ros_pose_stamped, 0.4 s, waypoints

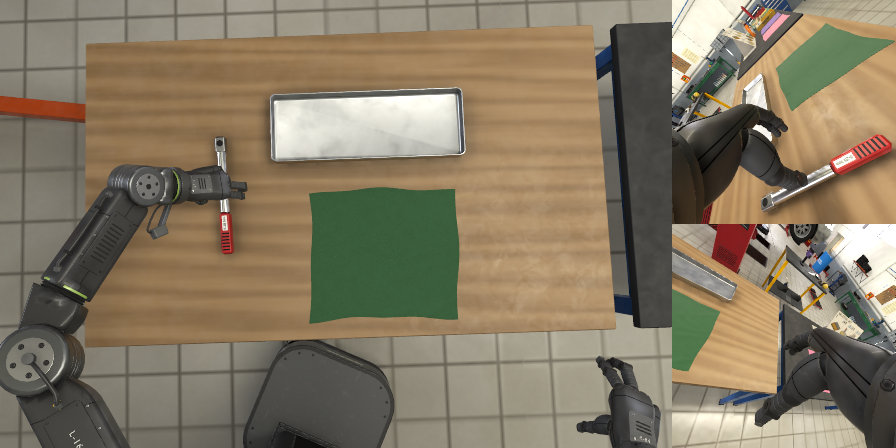R 485 -275 1203, 0 0 -100, 100 0 0, 81, tips 13 -11 103, 20 89 104, 5 90 105, -8 33 56, -18 32 50. L 550 405 970, 0 -1 -100, -55 84 -1, 61, tips 13 -2 104, 20 -76 105, 5 -76 105, -8 -34 56, -18 -33 50. Base. Camera 521 142 1939, 7 4 -100, 39 -92 -1
right_pose: {position: {x: 0.4854, y: -0.2746, z: 1.2033}, orientation: {x: -0.707, y: -0.707, z: 0.000, w: 0.001}}
right_gripper: {position: 0.0806}
right_thumb: {thumb_x: 0.0127, thumb_y: -0.0106, thumb_z: 0.1032}
right_index: {index_x: 0.0197, index_y: 0.0889, index_z: 0.1043}
right_middle: {middle_x: 0.0052, middle_y: 0.0896, middle_z: 0.1053}
right_ring: {ring_x: -0.0083, ring_y: 0.0335, ring_z: 0.0557}
right_little: {little_x: -0.0181, little_y: 0.0324, little_z: 0.0505}
left_pose: {position: {x: 0.5505, y: 0.4052, z: 0.9696}, orientation: {x: 0.286, y: -0.958, z: 0.004, w: 0.002}}
left_gripper: {position: 0.0612}
left_thumb: {thumb_x: 0.0127, thumb_y: -0.0024, thumb_z: 0.1044}
left_index: {index_x: 0.0196, index_y: -0.0759, index_z: 0.1054}
left_middle: {middle_x: 0.0052, middle_y: -0.0765, middle_z: 0.1052}
left_ring: {ring_x: -0.0083, ring_y: -0.0336, ring_z: 0.0555}
left_little: {little_x: -0.0180, little_y: -0.0331, little_z: 0.0505}
base: {forward: 0.0000, left: 0.0000, turn_left: 0.000}

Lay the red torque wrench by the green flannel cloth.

right_pose: {position: {x: 0.4853, y: -0.2753, z: 1.2031}, orientation: {x: -0.707, y: -0.707, z: 0.000, w: 0.001}}
right_thumb: {thumb_x: 0.0125, thumb_y: -0.0103, thumb_z: 0.1033}
right_index: {index_x: 0.0192, index_y: 0.0890, index_z: 0.1043}
right_middle: {middle_x: 0.0048, middle_y: 0.0896, middle_z: 0.1053}
right_ring: {ring_x: -0.0085, ring_y: 0.0335, ring_z: 0.0555}
right_little: {little_x: -0.0176, little_y: 0.0323, little_z: 0.0505}
left_pose: {position: {x: 0.5513, y: 0.4294, z: 0.9496}, orientation: {x: 0.240, y: -0.971, z: 0.000, w: 0.000}}
left_gripper: {position: 0.0614}
left_thumb: {thumb_x: 0.0128, thumb_y: -0.0023, thumb_z: 0.1044}
left_middle: {middle_x: 0.0052, middle_y: -0.0767, middle_z: 0.1052}
left_ring: {ring_x: -0.0085, ring_y: -0.0336, ring_z: 0.0557}
left_little: {little_x: -0.0181, little_y: -0.0323, little_z: 0.0505}
base: {forward: -0.0001, left: 0.0002, turn_left: 0.000}
